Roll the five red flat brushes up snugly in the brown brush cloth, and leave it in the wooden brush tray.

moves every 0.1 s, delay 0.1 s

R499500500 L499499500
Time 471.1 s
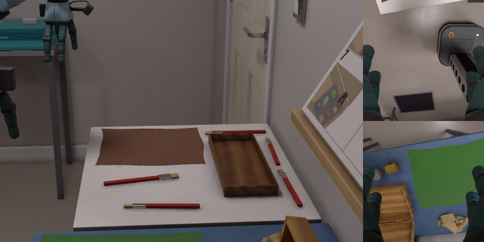C522 R429587448500600500508500600112t519434631i519566631m481566631r481434631e356535424 L420599627500600500492500400112t519566631i519434631m481434631r481566631e362577664

B502502499
B507509496
B515518492
B523527487
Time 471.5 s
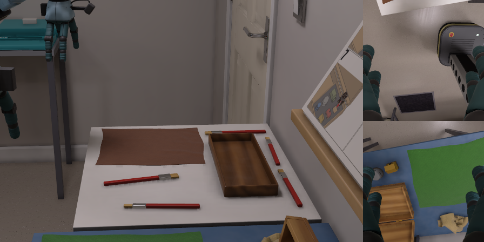C522 R429588449500600500509500600112t519434631i519566631m481566631r481434631e357534425 L422598628500600500491500400112t519566631i519434631m481434631r481566631e364577665

B531535484
B536542481
L501501501 B541547479
B544550477
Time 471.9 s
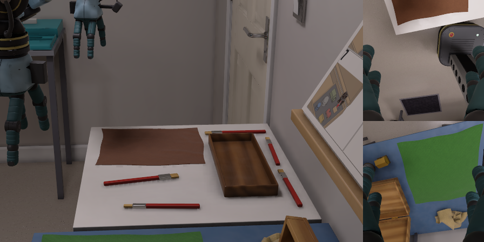C522 R440588459500600500513500599112t519434631i519566631m481566631r481434631e365534437 L441598638500600500487500401112t519566631i519434631m481434631r481566631e382577676

R499499500 B546552476
B545552475
B544551476
B541548478
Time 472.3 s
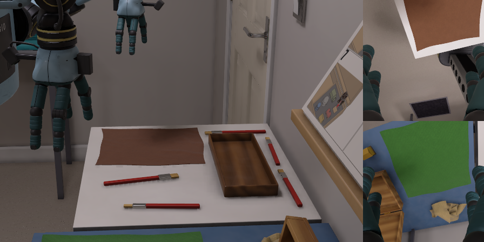C522 R455587471500600500520500598112t519434631i519566631m481566631r481434631e378534454 L469599650499600500480500402112t519566631i519434631m481434631r481566631e412577691

B537543480
B532537483
B526530486
B518521490
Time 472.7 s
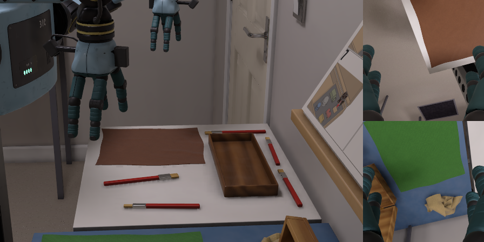C522 R467587481500600500526500597112t519434631i519566631m481566631r481434631e390535468 L491599658499600500475500403112t519566631i519434631m481434631r481566631e438577703

B510512494
hold
hold
hold
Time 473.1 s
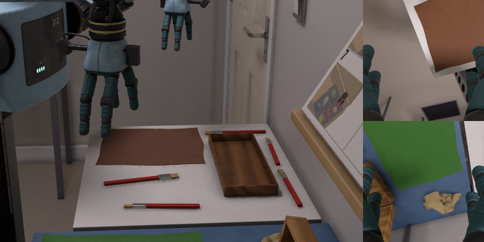C522 R470587483500600500527500596112t519434631i519566631m481566631r481434631e394535472 L497599660499600500473500404112t519566631i519434631m481434631r481566631e447577707

hold
hold
hold
hold
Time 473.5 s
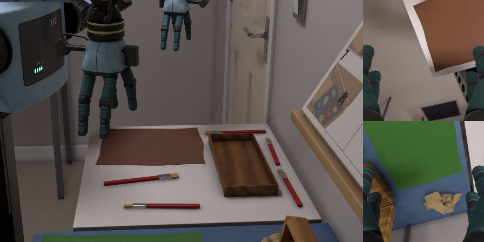C522 R470587483500600500527500596112t519434631i519566631m481566631r481434631e394534472 L497599660499600500473500404112t519566631i519434631m481434631r481566631e447577706

hold
hold
hold
hold
hold
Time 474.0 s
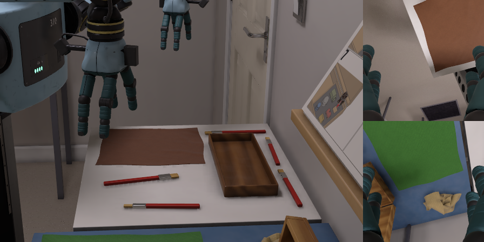C522 R470587482500600500527500596112t519434631i519566631m481566631r481434631e394534472 L496599660500600500473500404112t519566631i519434631m481434631r481566631e447577707

hold
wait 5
L499501500500499500500
L499503500499497500500
L499508501499494501500
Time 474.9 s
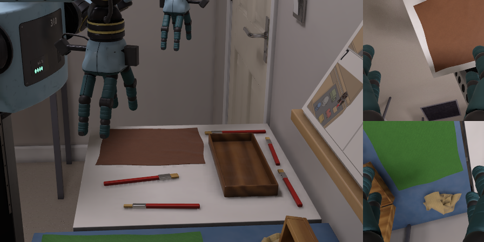C522 R470587483500600500527500596112t519434631i519566631m481566631r481434631e394534473 L497599660500600500473500404112t519566631i519434631m481434631r481566631e447577707

L499513500498491502500
L499519499496487503500e498517499
L499525496495484504500e498522499
L499531491494481505500e500529497
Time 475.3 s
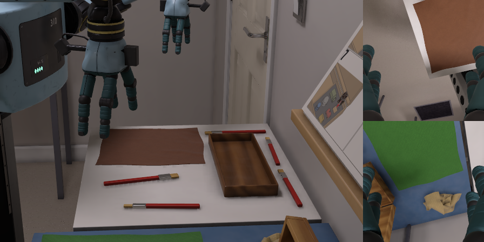C522 R470587483500600500527500596112t519434631i519566631m481566631r481434631e394534473 L497602660498600498481498402112t519566631i519434631m481434631r481566631e446579707

L499536484493480506500e503531494
L499539476493479507500e505536492
L498541466492480507500e510538487
L498541455492481508500e516540482
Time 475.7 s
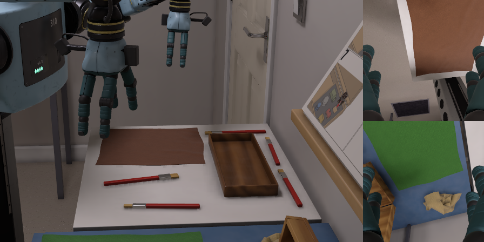C522 R470587483500600500527500596112t519434631i519566631m481566631r481434631e394535473 L496613656493599490502491400112t519566631i519434631m481434631r481566631e446588705

L496540443493484508500e522540477
L493536432494486508500e529538471
L490532423496490507500e534534466
L486526418497492506500e539528461
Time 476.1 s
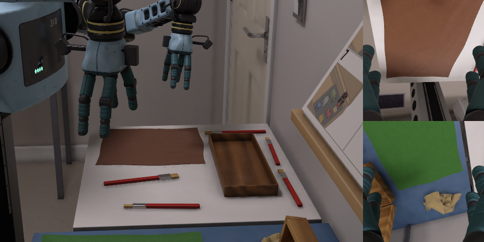C522 R470587483500600500527500596112t519434631i519566631m481566631r481434631e394535473 L496624643488598482520485403112t519566631i519434631m481434631r481566631e452600700

L481520416499495504500e542520458
L476516419502498502500e543512456
L473513424504500499500e543504455
L471511432506501497500e542496456
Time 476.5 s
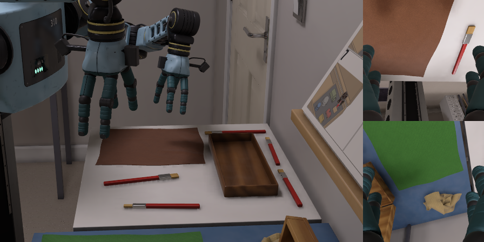C522 R470587482500600500527500596112t519434631i519566631m481566631r481434631e394534473 L492632618483596479529485406112t519566631i519434631m481434631r481566631e465608687

L470510442507501494500e539490458
L471510453508501493500e535485461
L474510464508502491500e530482464
L477511474508502491500e525481468
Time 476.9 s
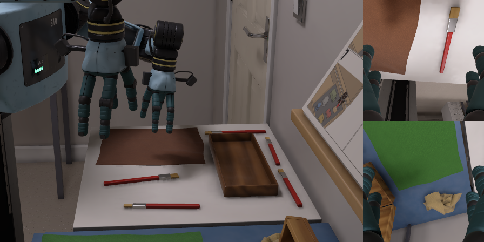C522 R470587482500600500527500596112t519434631i519566631m481566631r481434631e394534473 L483636596487598488528492404112t519566631i519434631m481434631r481566631e477606674

L482510482508501491500e521481473
L486509488507500492500e517483478
L490507493505500494500e512486484
L494505496503500496500e508490490
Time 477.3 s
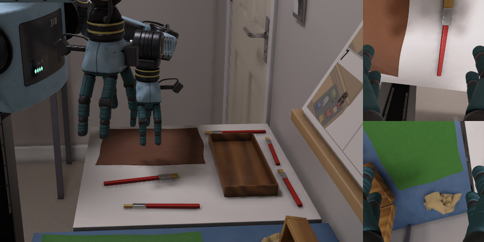C522 R470587482500600500527500596112t519434631i519566631m481566631r481434631e394534473 L477640588496600497526498404112t519566631i519434631m481434631r481566631e485601665

hold
hold
hold
hold
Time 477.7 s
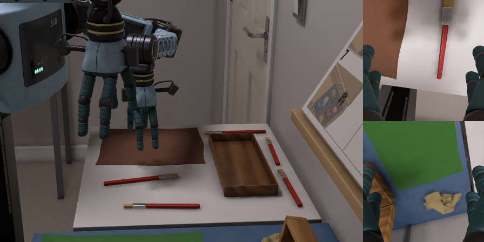C522 R470587482500600500527500596112t519434631i519566631m481566631r481434631e394535473 L476641587500600500526500404112t519566631i519434631m481434631r481566631e487598662

hold
hold
L499499501
L498499502
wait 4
L499501500t500489500i500511500m500511500r500489500
L499503498t500488500i500512500m500512500r500488500
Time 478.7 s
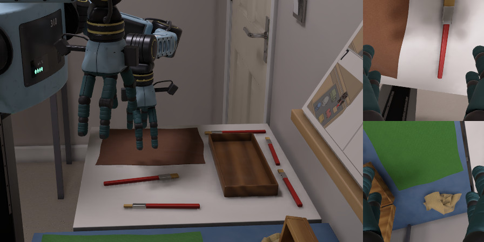C522 R470587482500600500527500596112t519434631i519566631m481566631r481434631e394535473 L476641588500600500526500404112t519566631i519434631m481434631r481566631e487598662

L499505497t500489500i500512500m500512500r500489500
L498507496t500489499i500511499m500511499r500490499
L498508495t500489499i500511500m500511500r500489500
L498509495500500499500t500489495i500511496m500511496r500489497
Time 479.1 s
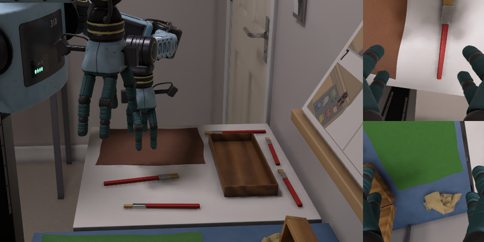C522 R470587482500600500527500596112t519434631i519566631m481566631r481434631e394535473 L476642587500600500526500404090t519553631i519447631m481447631r481554631e487599661

L498510494t500486487i500512489m500512489r500488490
L497511493t500484483i500515484m500515484r500486485
L497512493t500486485i500515484m500515484r500485483
L498512493t500491489i500512487m500512487r500487486
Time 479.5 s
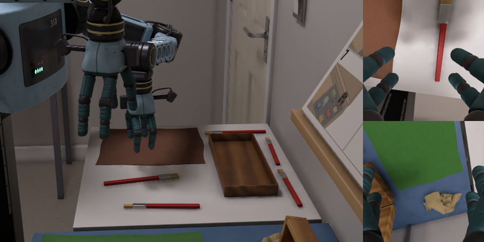C522 R470587482500600500527500596112t519434631i519566631m481566631r481434631e394535473 L475645585500600500526500404057t519535620i519462623m481462623r481539624e487600659

L498511493t500492494i500509491m500509491r500490490
L498510494t500498498i500508495m500508495r500491495
L498509494t500496499i500502498m500502498r500498498
L498509495i500503499m500503499r500497499
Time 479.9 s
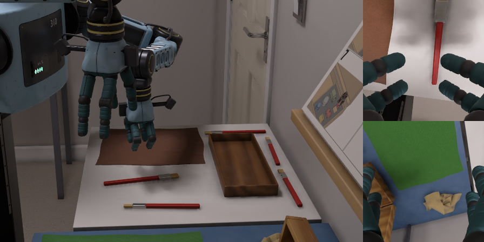C522 R470587482500600500527500596112t519434631i519566631m481566631r481434631e394535473 L475649582500600500526500403033t519524610i519475610m481475610r481525610e487602657

L498507496t500498499i500502499m500502499r500498499
L498506497t500497498i500506497m500506497r500494497
L498504498500501500500t500499500i500502500m500502500r500498500
hold
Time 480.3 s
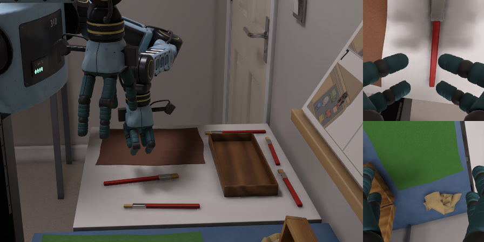C522 R470587482500600500527500596112t519434631i519566631m481566631r481434631e394535473 L474651581500600500526500403028t519522609i519478609m481478609r481522609e486603656

Li500499501m500499501
Lr500501500
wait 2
L499510498
L499521496
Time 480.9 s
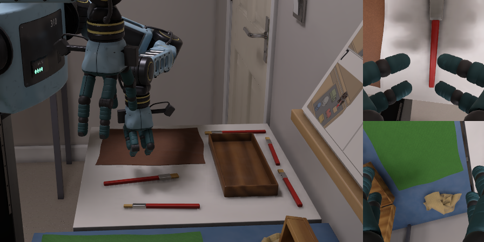C522 R470587482500600500527500596112t519434631i519566631m481566631r481434631e394535473 L474652580500600500525500403026t519521609i519479609m481479609r481521609e486603655

L499533493
L498538493
L498538494
L498534496
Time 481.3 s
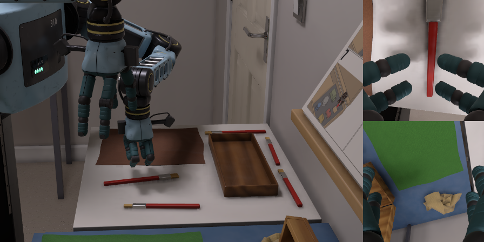C522 R470587482500600500527500596112t519434631i519566631m481566631r481434631e394535473 L474659579500600501525501403026t519521609i519479609m481479609r481521609e485606653

L499527498
L499520500
L500513501
hold
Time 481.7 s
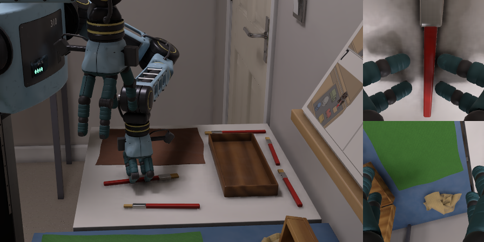C522 R470587482500600500527500596112t519434631i519566631m481566631r481434631e394535473 L474670577500600501525501403026t519521609i519479609m481479609r481521609e484610652

hold
Lt500501500
Li500499501m500499501r500500501
Lt500501501
hold
L499503501
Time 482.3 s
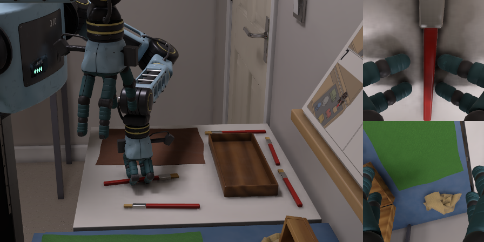C522 R470587482500600500527500596112t519434631i519566631m481566631r481434631e394535473 L474670577500600500525500403026t519521608i519479608m481479608r481521608e483610653

L499501501
Lr500501502
Li500498502m500498502
hold
Lt500501502
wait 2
Lt500495500i500505500m500505500r500495500
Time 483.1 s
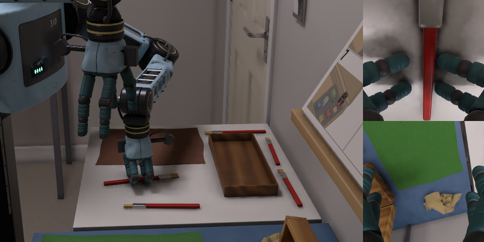C522 R470587482500600500527500596112t519434631i519566631m481566631r481434631e394535473 L474670577500600500525500403027t519521609i519478609m481478609r481521609e483610652

hold
Lt500495500r500495500
Lt500495500i500505500m500505500r500495500
Lt500495500i500505500m500505500r500495500
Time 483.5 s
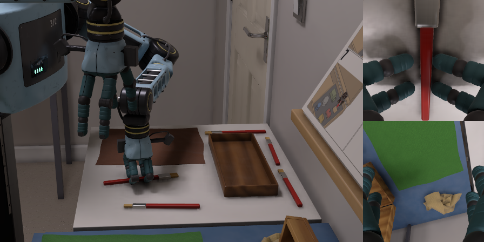C522 R470587482500600500527500596112t519434631i519566631m481566631r481434631e394535473 L474670577500600500525500403017t519516609i519483609m481483609r481517609e483610652

Lt500495500i500505500m500505500r500495500
Lt500495500i500505500m500505500r500495500
Lt500500501i500500501m500500501r500500501
Lt500499499i500502499m500502499r500498499
Lt500499498i500504497m500503497r500497497
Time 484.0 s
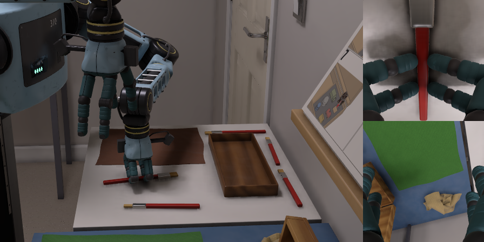C522 R470587482500600500527500596112t519434631i519566631m481566631r481434631e394535473 L474670577500600500525500403009t519511609i519487609m481487609r481512609e483610652

L500499502t500498498
L500495502m500503498r500497498
L500486502
L499476502
